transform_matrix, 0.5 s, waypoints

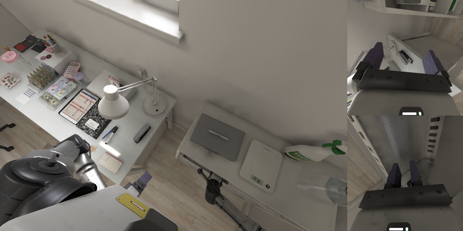R 302 -227 728, 69 -3 -73, 73 -3 69, 24. L 79 116 934, 81 -16 -57, -56 11 -82, 94. Base. Camera 209 27 1634, 32 17 -93, 48 -88 0
right matrix: 0.039 0.726 0.686 0.302 0.999 -0.028 -0.028 -0.227 -0.001 0.687 -0.727 0.728; gripper: 0.024
left matrix: -0.192 -0.561 0.805 0.079 -0.981 0.112 -0.157 0.116 -0.002 -0.820 -0.572 0.934; gripper: 0.094
base: 0.000 0.000 0.000

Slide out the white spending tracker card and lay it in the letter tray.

right matrix: 0.040 0.615 0.788 0.228 0.999 -0.023 -0.033 -0.224 -0.002 0.788 -0.615 0.789; gripper: 0.047
left matrix: -0.192 -0.561 0.805 0.079 -0.981 0.112 -0.156 0.116 -0.002 -0.820 -0.572 0.934
